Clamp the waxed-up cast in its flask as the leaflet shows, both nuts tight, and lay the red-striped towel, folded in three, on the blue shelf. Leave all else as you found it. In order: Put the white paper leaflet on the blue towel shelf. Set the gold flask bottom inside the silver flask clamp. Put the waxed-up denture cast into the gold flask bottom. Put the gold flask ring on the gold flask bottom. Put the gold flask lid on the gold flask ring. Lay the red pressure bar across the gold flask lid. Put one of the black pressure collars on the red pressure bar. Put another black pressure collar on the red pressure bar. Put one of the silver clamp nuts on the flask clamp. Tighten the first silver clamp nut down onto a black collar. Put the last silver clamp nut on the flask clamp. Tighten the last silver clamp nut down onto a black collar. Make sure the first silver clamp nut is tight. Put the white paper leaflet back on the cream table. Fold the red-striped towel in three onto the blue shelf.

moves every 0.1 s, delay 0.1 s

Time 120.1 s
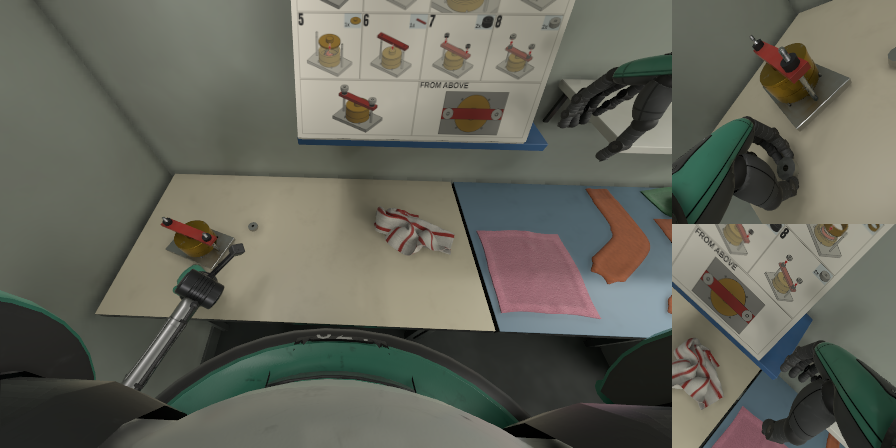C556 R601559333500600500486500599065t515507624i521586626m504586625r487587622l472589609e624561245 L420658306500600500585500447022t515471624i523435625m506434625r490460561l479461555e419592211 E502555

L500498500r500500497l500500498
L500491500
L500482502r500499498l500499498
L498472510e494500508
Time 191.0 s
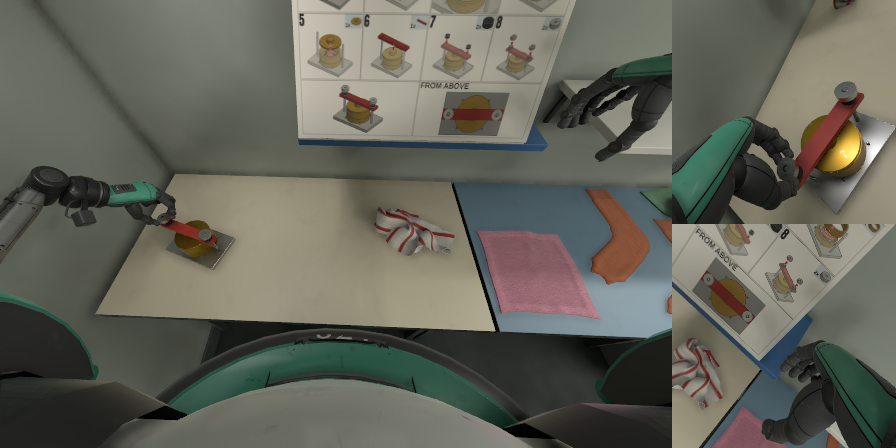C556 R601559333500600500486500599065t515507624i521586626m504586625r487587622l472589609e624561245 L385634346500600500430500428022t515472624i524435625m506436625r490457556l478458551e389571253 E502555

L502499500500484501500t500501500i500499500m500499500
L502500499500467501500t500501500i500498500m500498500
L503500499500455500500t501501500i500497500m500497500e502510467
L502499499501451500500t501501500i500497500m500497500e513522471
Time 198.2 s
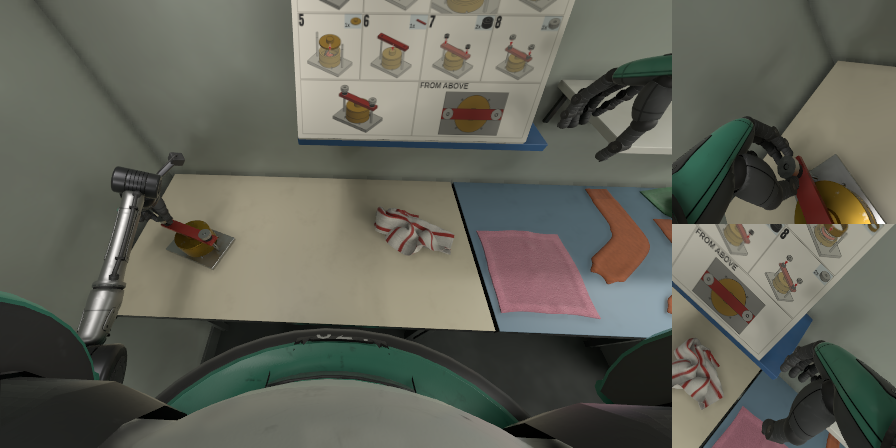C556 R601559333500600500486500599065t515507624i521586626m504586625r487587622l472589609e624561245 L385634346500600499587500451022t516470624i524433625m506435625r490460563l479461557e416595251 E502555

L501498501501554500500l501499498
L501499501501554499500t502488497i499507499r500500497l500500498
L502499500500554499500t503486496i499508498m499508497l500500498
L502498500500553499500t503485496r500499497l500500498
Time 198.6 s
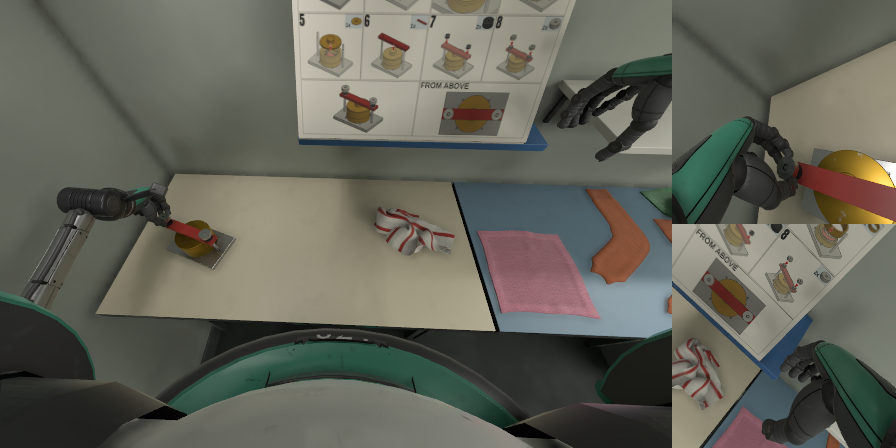C556 R601559333500600500486500599065t515507624i521586626m504586625r487587622l472589609e624561245 L385634346499600499526500404022t514471624i524434625m506435625r490460560l479460554e400585239 E502555

L502499500500550499500t503485496r500499497l500499498e480477514
L502499500500550499500l500499498
L502499500500552499500
L502498500501542499500m501506497r500499499l500499499
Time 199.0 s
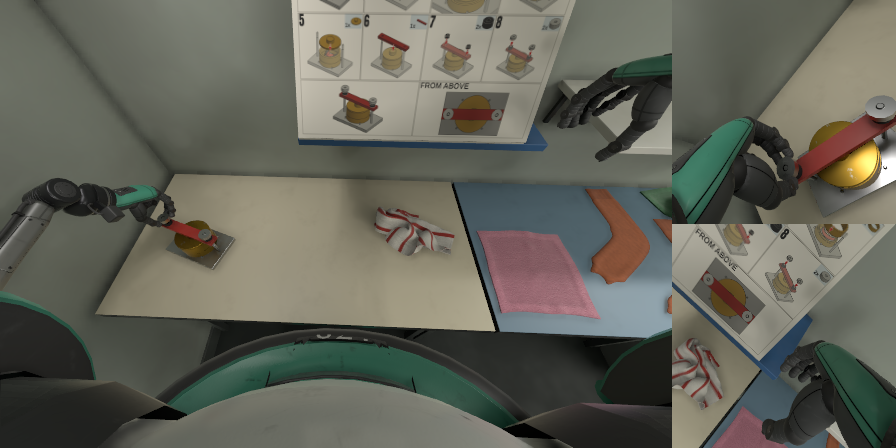C556 R601559333500600500486500599065t515507624i521586626m504586625r487587622l472589609e624561245 L384634346499600499454499411021t514471624i524434625m505436625r490459557l478459552e390575244 E502555

L502498500501522499500
hold
Lm500506498r499499499
hold
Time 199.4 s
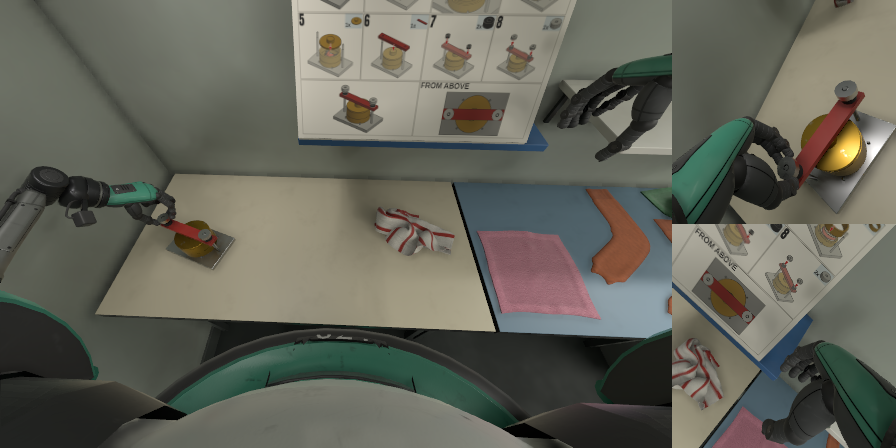C556 R601559333500600500486500599065t515507624i521586626m504586625r487587622l472589609e624561245 L384634346500600500431500428022t515471624i524434625m506436625r490458556l478458551e391573253 E502555

L503498500500498500500t501492498i499504499m500503499r500499500
L503498500500495500500t501500500i500501500m500500499r501501500
L502499500500482500500t500501500i500499500m500499500
L502499499500463500500t501501500i500498500m500498500e498505469
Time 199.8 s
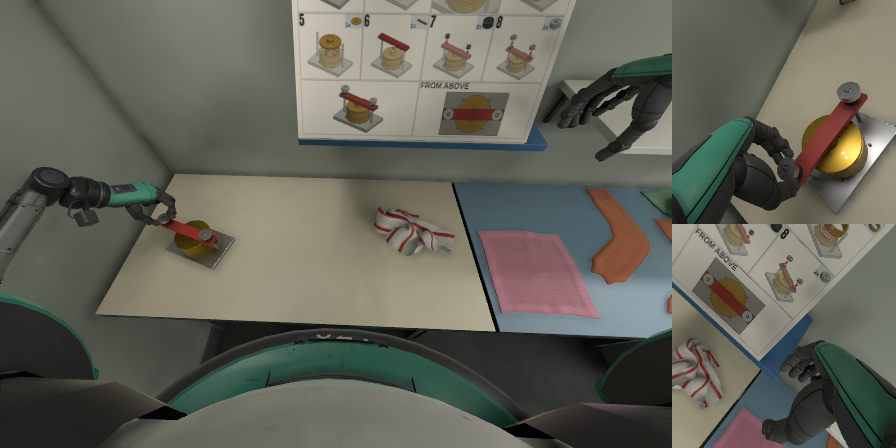C556 R601559333500600500486500599065t515507624i521586626m504586625r487587622l472589609e624561245 L385634346500600500435500424024t514473624i524434625m506435625r490458556l478458551e391573252 E502555

L502500499500451500500t501501500i500497500m500497500e507515465
L502499499501447500500e515522471
L500499500501446500500i500499500
L499499501501446501500
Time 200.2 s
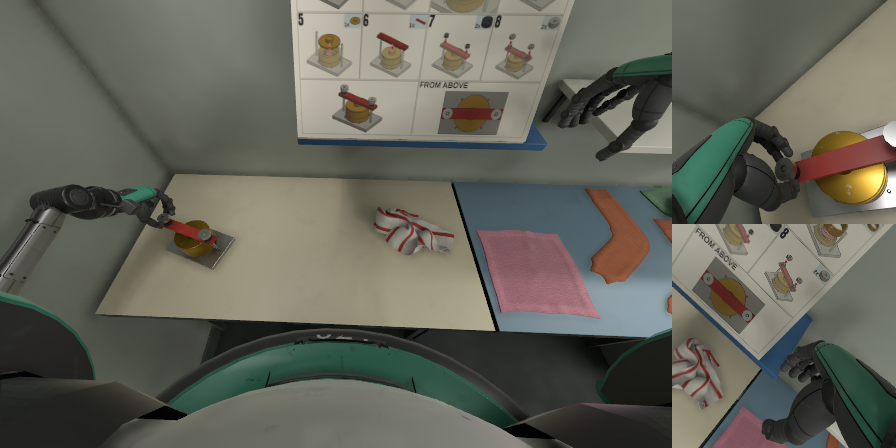C556 R601559333500600500486500599065t515507624i521586626m504586625r487587622l472589609e624561245 L385634346500600499497499400028t515475625i524432625m506431625r491459556l478458551e393578241 E502555

L499499501501445501500
L499498500501445501500
L499498500501444501500t500501500r500500501
L499498500501444501500
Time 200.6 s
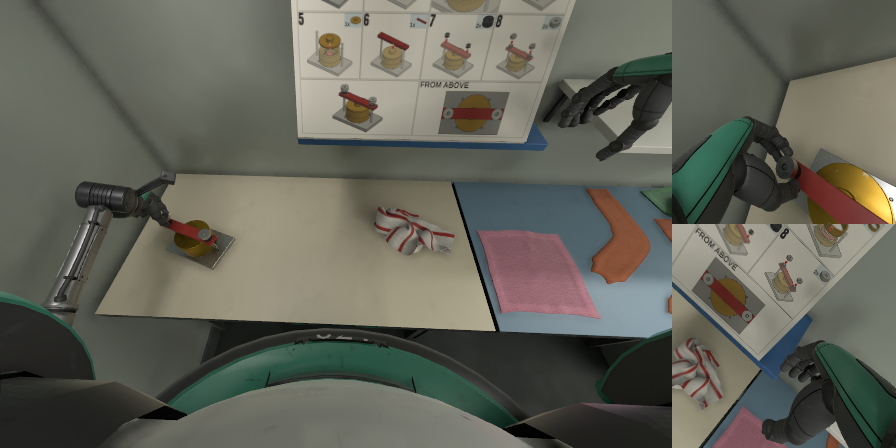C556 R601559333500600500486500599065t515507624i521586626m504586625r487587622l472589609e624561245 L385634346501600499568499427029t515475625i524432625m506431625r491459556l478458551e406590242 E502555

L500499500500444501500
L499499500500445501500r500502503l500501501
L499499500500445502500m500499501r499501506l500502505
L500499500500444501500
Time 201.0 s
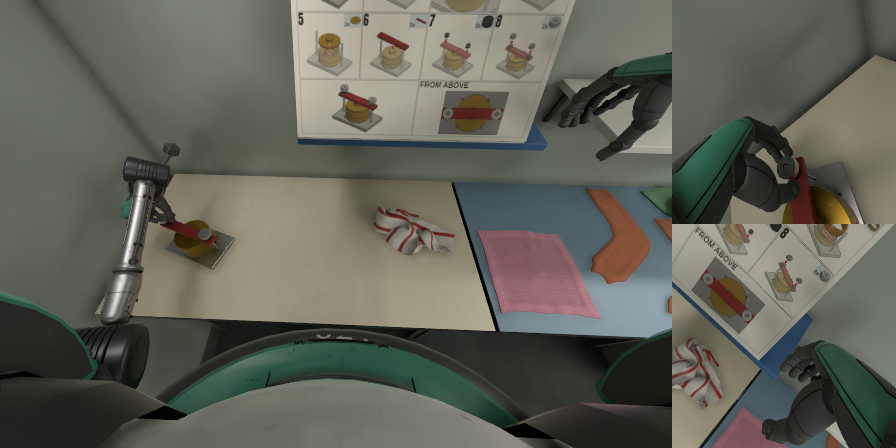C556 R601559333500600500486500599065t515507624i521586626m504586625r487587622l472589609e624561245 L385634346501600500600499497029t515476624i524432625m506432625r491460558l478459552e421595258 E502555

L501498500500454501500i500499500
L500498499499475501500r500500502l500500503
Lr500500502
L499500499500499501500r500500502
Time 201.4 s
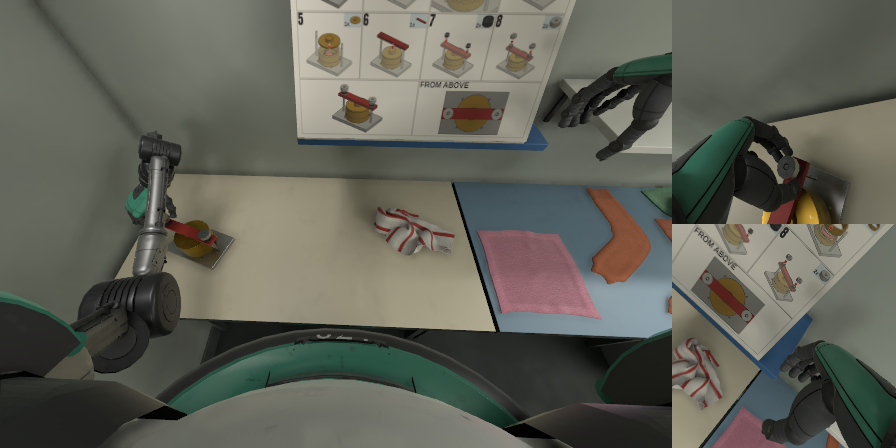C556 R601559333500600500486500599065t515507624i521586626m504586625r487587622l472589609e623561245 L385634346500600500588500547030t515476624i524431625m506431626r490460563l478460557e429590275 E502555

Lr500500502l501500501
Ll501500501
L500500500500502500500t500494500i500504501m500506500r500500501l501501502
L500500500500505500500
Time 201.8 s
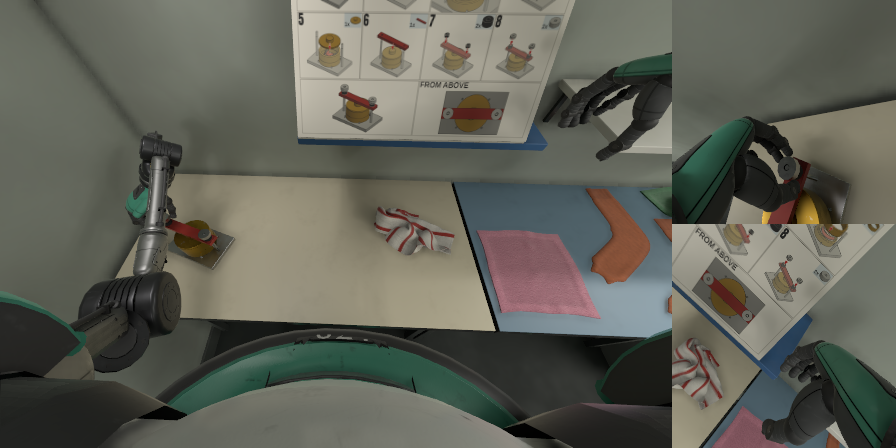C556 R601559333500600500486500599065t515507624i521586626m504586625r487587622l472589609e624561245 L385634346500600500588500547030t515476624i524431625m506431626r490460565l478460558e429590275 E502555

L500499500500516500500i500505500m500506500
L499499500500535500500t500497499i500502499m500502499e485512466
L499500500500549500500t501491497i499505498m500505497r500500499l500500499
L500499499500553500500t501484495i499507498m500508496r500500497l501500497
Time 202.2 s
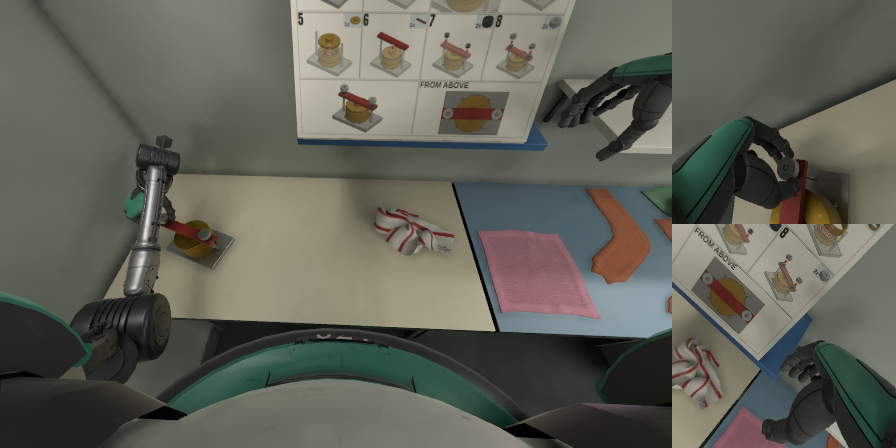C556 R601559333500600500486500599065t515507624i521586626m504586625r487587622l472589609e623561245 L385634346500600500599500513024t515473625i524434625m506435626r490460566l479461560e426593268 E502555

L500499499501554500500t501481494i499508498m500508497e469501451
L500499500501554500500t500482495r500500497l501500497
L500498500500554500500r500500497l501500497
L500498500500555500500t499483495
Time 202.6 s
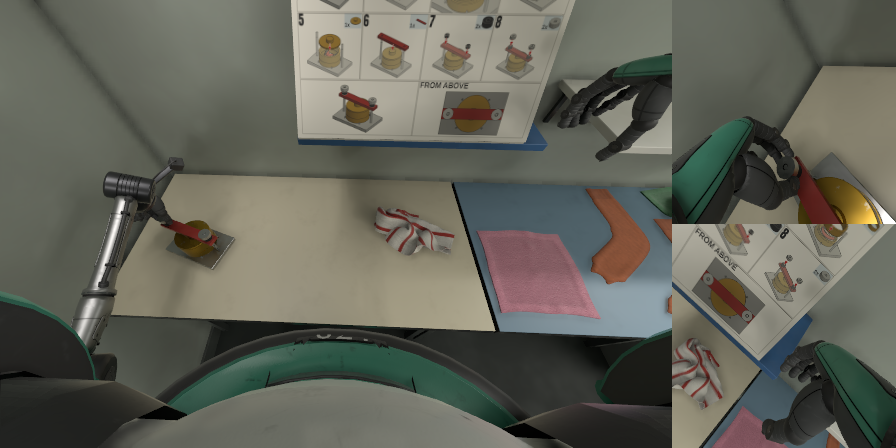C556 R601559333500600500486500599065t515507624i521586626m504586625r487587622l472589609e624561245 L385634346500600499580500440022t516471624i524435625m506435625r490460563l479461556e414594248 E502555

L501498501501555499500m499509496r500500497l500500498
L501498501501554499500r500499497l500500498
L501498501501553499500
L500498501501552499500r500499498l500499498
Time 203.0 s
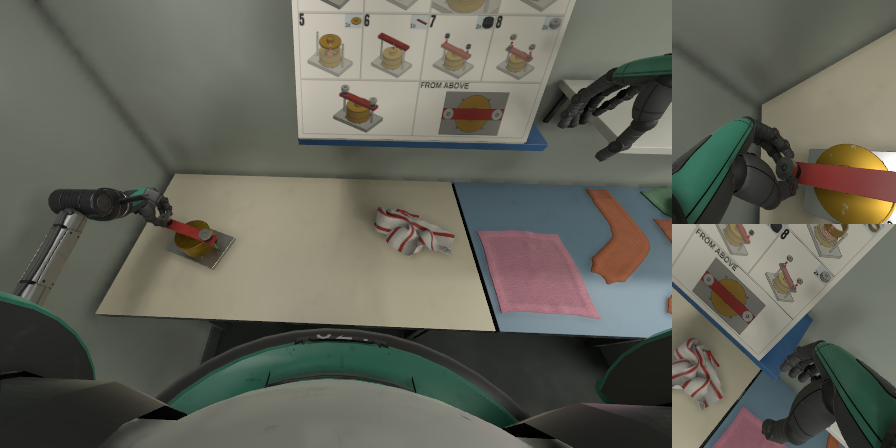C556 R601559333500600500486500599065t515507624i521586626m504586625r487587622l472589609e624561245 L385634346499600499513499401021t514471624i524436625m505434625r490460559l479461554e398584239 E502555

L500498501500552499500
L500498501500553499500
L501498501501546499500t502483495r500499499l500499499
L502497501501526499500
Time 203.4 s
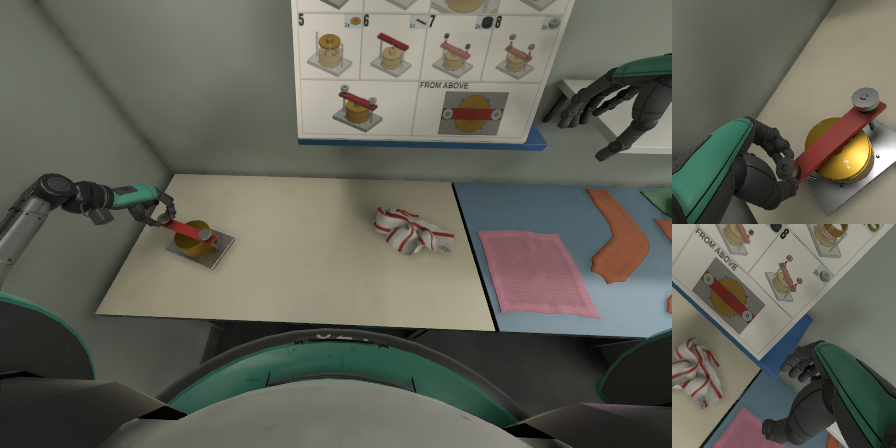C556 R601559333500600500486500599065t515507624i521586626m504586625r487587622l472589609e624561245 L384634346499600499442499419022t515472624i524436625m505435625r490459558l479460552e390574247 E502555

L502497501501509499500
Lt500482495m501508497r499499499l500499499
hold
L502498501500498500500t500489497i499504499m500505498
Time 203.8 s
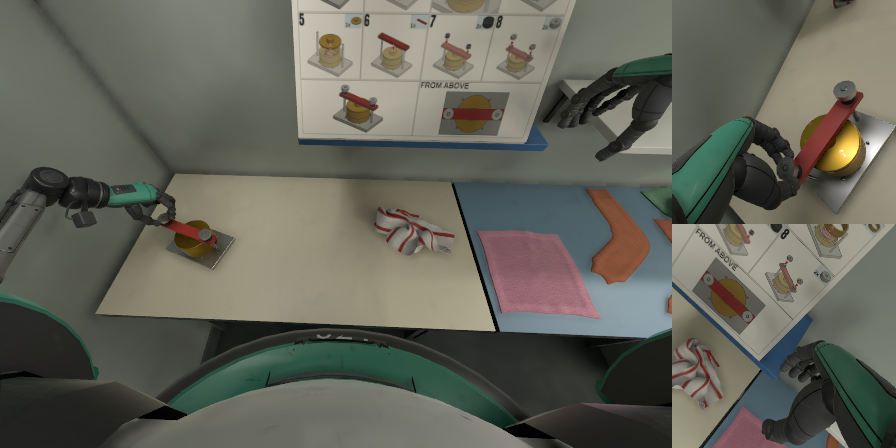C556 R601559333500600500486500599065t515507624i521586626m504586625r487587622l472589609e624561245 L384634346500600500430500428022t515472624i524436625m506435625r490458556l478459551e391574253 E502555

L502498501500495500500t500498500i500501500m499501500r501500500l500501501
L502498501499486500500t500501500i500499500m499499500r501501501
L501499501499468500500t501501500i500498500m499498500
L502500500500455500500t501501500i500497500m500497500e504511467
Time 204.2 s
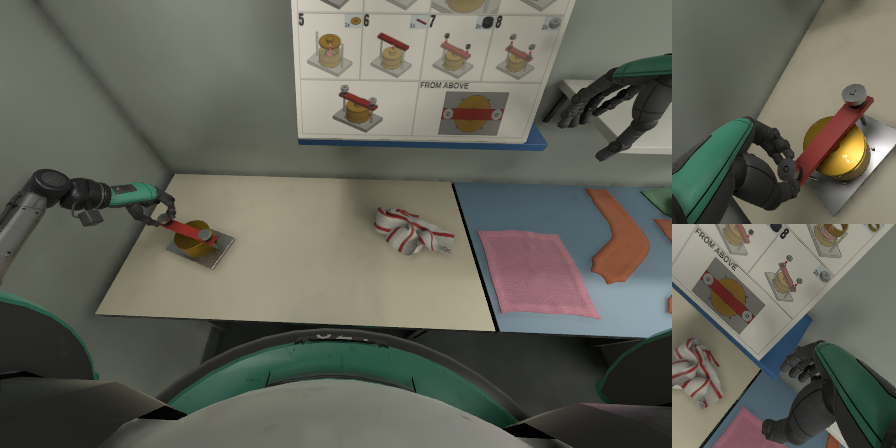C556 R601559333500600500486500599065t515507624i521586626m504586625r487587622l472589609e624561245 L384634346500600499442499418025t515475625i524436625m506435625r491458557l478459552e390574250 E502555

L502500499501450500500t501501500i500496500m500497500e515522470
L500500499501448500500
L499500500500446500500t500501499e529529491
L499500500500446500500r500501502l501500502
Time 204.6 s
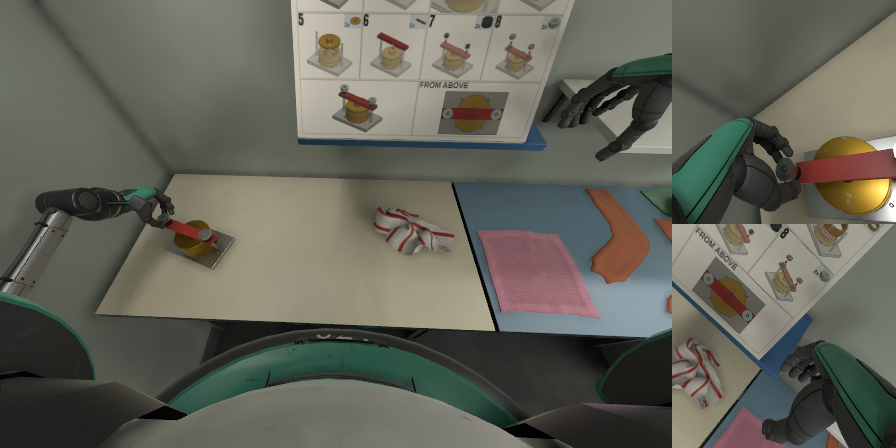C556 R601559333500600500486500599065t515507624i521586626m504586625r487587622l472589609e624561245 L385634346500600500511500401029t516476625i524431625m505431625r491459557l478459552e395581239 E502555

L499500500500445501500r500501504l501502503
L500500500500445501500m501500500l501501505
L500500500500445501500t500499500
L500500500499445501500r499500502l500500503
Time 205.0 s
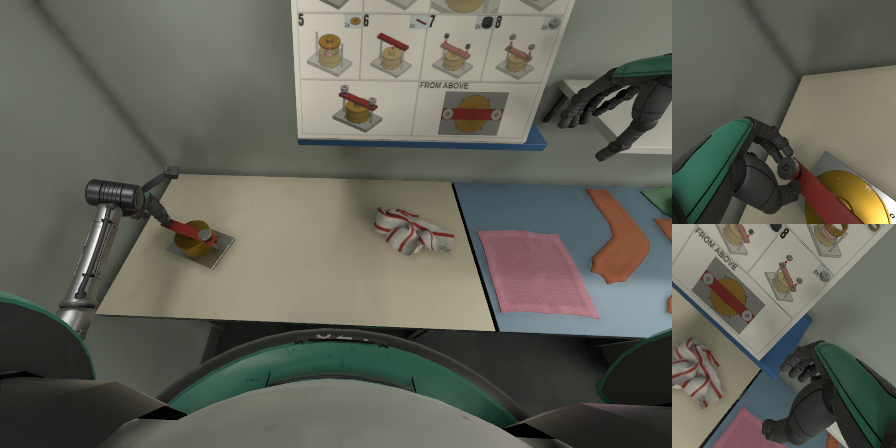C556 R601559333500600500486500599065t515507624i521586626m504586625r487587622l472589609e624561245 L385634346501600501578500437031t515477624i524431625m506431625r491460561l479461556e410593244 E502555

L500500500499445500500m500499500r499500502
L501501500499445500500l500500502e529496551
L501501500498445500500r500500502
L502500500498450500500r500500502
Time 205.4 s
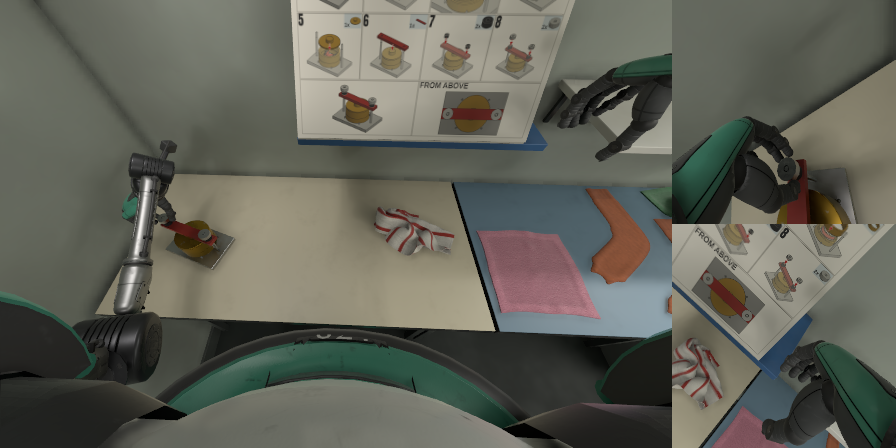C556 R601559333500600500486500599065t515507624i521586626m504586625r487587622l472589609e623561245 L384634346500600501599500512030t515476624i524431625m506430625r490460563l478461558e424595262 E502555

L503499500499469500500r500500502
Lr500500502l500500501
hold
hold
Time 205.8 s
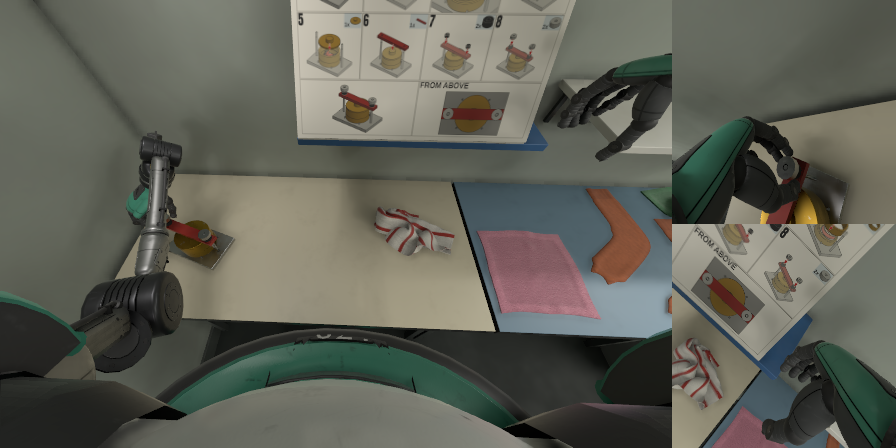C556 R601559333500600500486500599065t515507624i521586626m504586625r487587622l472589609e623561245 L385634346500600501588500547030t515476624i524431625m506430625r490460565l478461559e430590275 E502555

L500499499499504500500t500498500i499503500m500503500
L500500500499511500500t500496500i499505500m500505500
L499500500500527500500m500505500
L500500500500544500500t499497500i500499500m500505500e481515457
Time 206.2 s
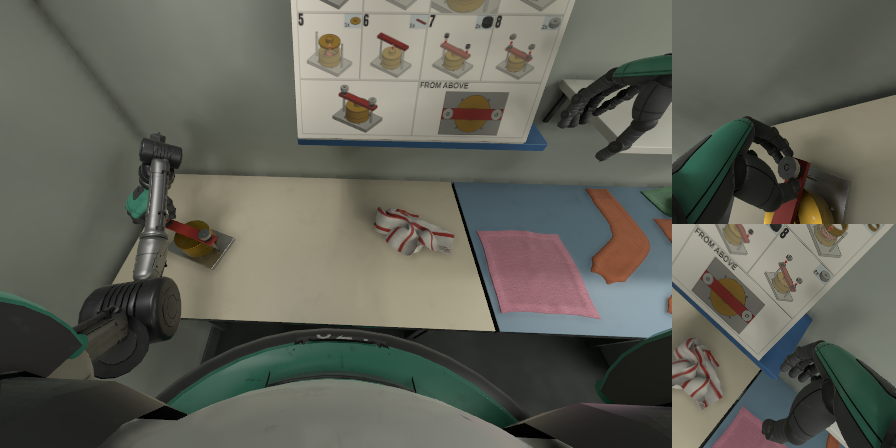C556 R601559333500600500486500599065t515507624i521586626m504586625r487587622l472589609e624561245 L385634346500600500593500536025t515473624i524433626m506434625r490460566l478461560e429591273 E502555

L501499500500553500500t500498500i500502500m500502500
L501499499500554500500t500492498i500504499m500504498r500500498l501500498
L500499500501554500500t501485496i499508498m500506497r500500497
L501499501501554500500t501487497l501500497e464489458
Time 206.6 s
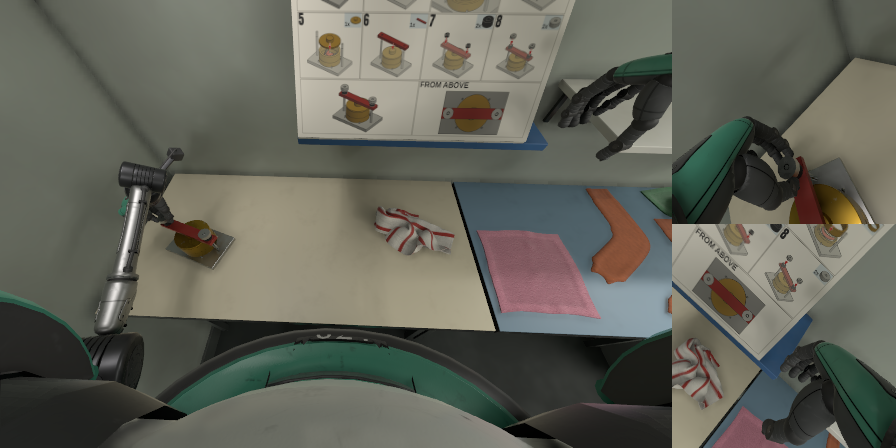C556 R601559333500600500486500599065t515507624i521586626m504586625r487587622l472589609e624561245 L385634346500600499593500463023t516472624i524433626m506435625r490460565l479461559e420596255 E502555

L501499501500554500500t501487496i499509497m500506497r500500497
L501499501500554499500t501491498i499507498m500504498r500500497l501500497
L502499501501554499500m500505498
L502499501501554499500t502488497i499507498r500500497l500500498
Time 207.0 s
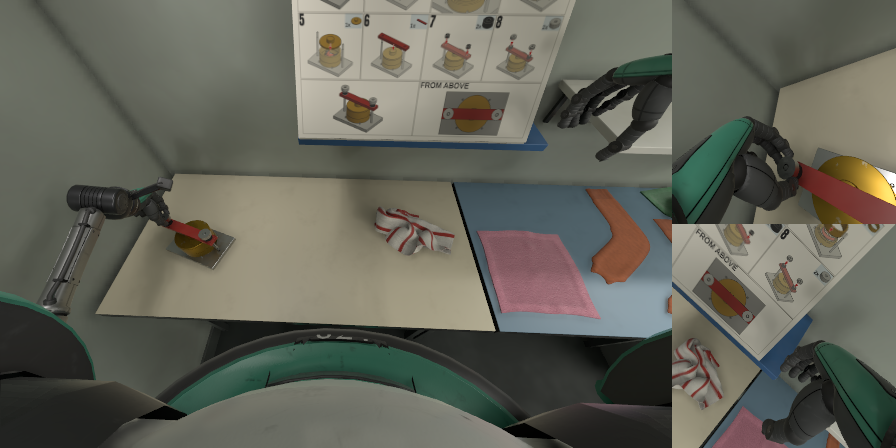C556 R601559333500600500486500599065t515507624i521586626m504586625r487587622l472589609e624561245 L385634346499600499539499408022t515471624i524434625m506435625r490460561l479461556e405589240 E502555

L502498500500553499500t503486496i499508498m500506498l500500498e470471507
L502498500500552499500t503485496m500507498r500499497l500500498
L503499501500552499500l500499498
L503498500501551499500l500499498
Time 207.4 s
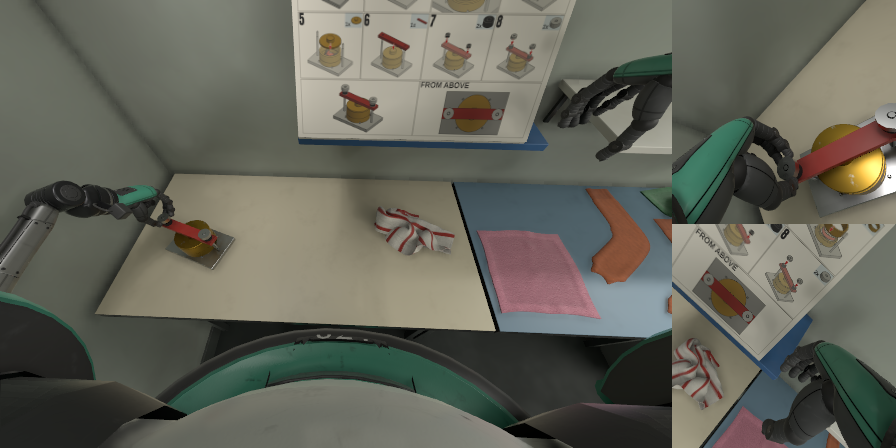C556 R601559333500600500486500599065t515507624i521586626m504586625r487587622l472589609e624561245 L384634346499600499465498406021t515471624i524435625m506436625r490460558l479461553e392577242 E502555

L503498500501535498500
L503498500501515499500m500505497r499499499l500499499
hold
hold
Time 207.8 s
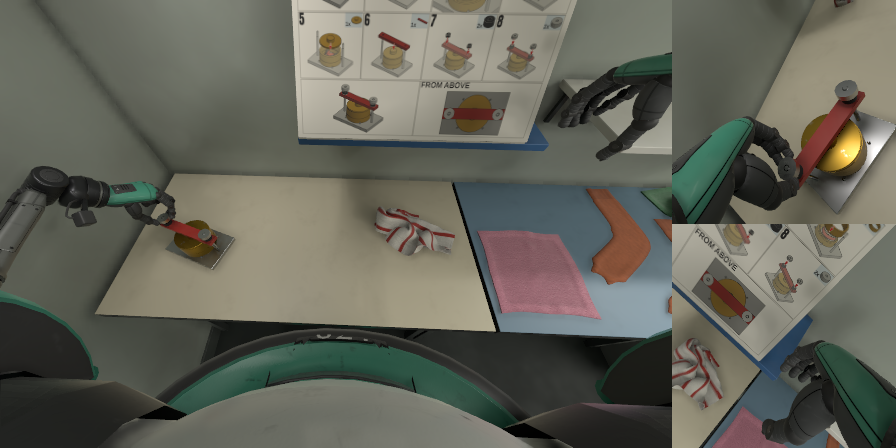C556 R601559333500600500486500599065t515507624i521586626m504586625r487587622l472589609e624561245 L384634346500600500431500428021t515472624i523435625m506437625r490459557l478459552e391574253 E502555

L503499500500496499500t502487496i499506498m500504498r500499499
L503499500499489499500t501495499i500502500m500502500r500499500
L503499500499473500500t501500500i500499500m500500501r500501500
L503499500500458500500t501501500i500498500m500499500e501508467
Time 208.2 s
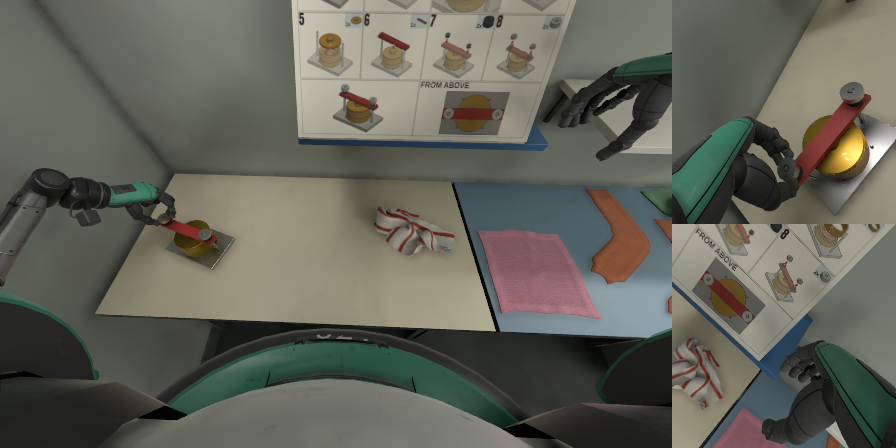C556 R601559333500600500486500599065t515507624i521586626m504586625r487587622l472589609e624561245 L384634346500600499439500421023t514473624i524435625m506436625r490458556l478459551e391574251 E502555

L503499499501451500500t501501500i500497500m500498500r500501500e513519468
L502500499501448500500t502501500i500497500m500497500e522526476
L500499500500446500500m500498500
L499500500500446500500m500499499
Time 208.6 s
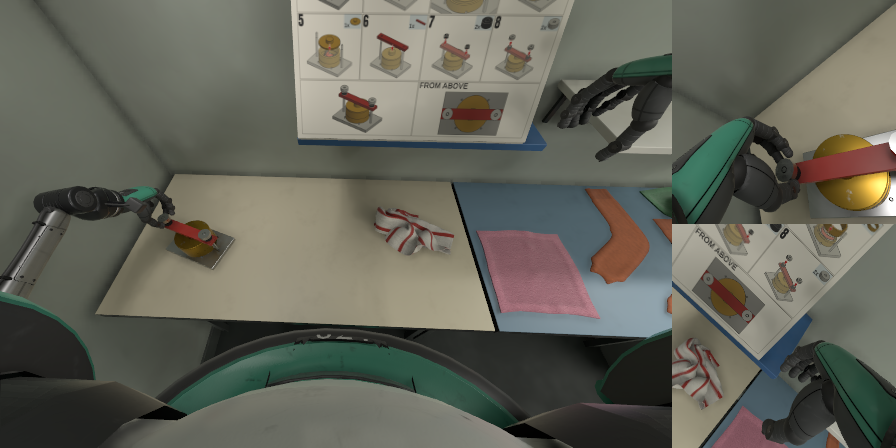C556 R601559333500600500486500599065t515507624i521586626m504586625r487587622l472589609e624561245 L385634346500600499504499400028t515475624i524432625m506433625r490459557l478459551e395581240 E502555

L499499500501445501500
L499499500501444501500
L499498500501444501500
L500499500500445501500m500501500
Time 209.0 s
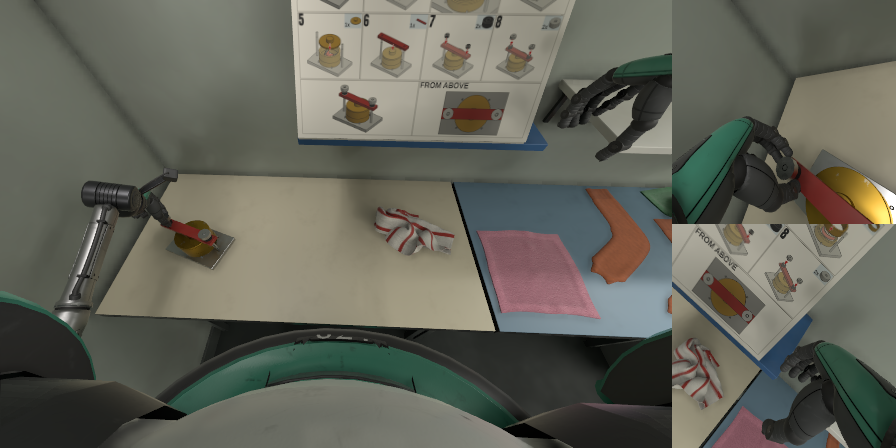C556 R601559333500600500486500599065t515507624i521586626m504586625r487587622l472589609e624561245 L385634346501600500573499432029t516475624i524431625m506432624r490459557l478459551e409592243 E502555

L500499500500445501500
L500499500500445501500m500499501r500500502l500501502
L500500499499444501500r500499504l501502503
L500500499499446501500r500499504l501502503
